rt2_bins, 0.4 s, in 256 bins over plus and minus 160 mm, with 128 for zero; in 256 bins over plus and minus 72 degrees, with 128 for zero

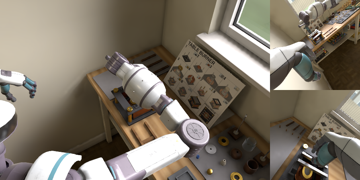R 747 -327 163, 2 -4 -100, 65 -76 5, 15, tips 21 40 153, 33 74 155, 8 75 155. L 501 178 256, 1 0 -100, -50 86 -1, 58, tips 21 -19 153, 30 -97 154, 6 -97 155. Base. Camera -123 -447 1100, 66 10 -75, 15 -99 0

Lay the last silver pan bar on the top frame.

0 140 124 134 128 128 155 208 129 127 128 128 129 128 129 129 128 128 128 128 128 128 128 131 128 128 128 128 128 128 128 128 128 128 128 128
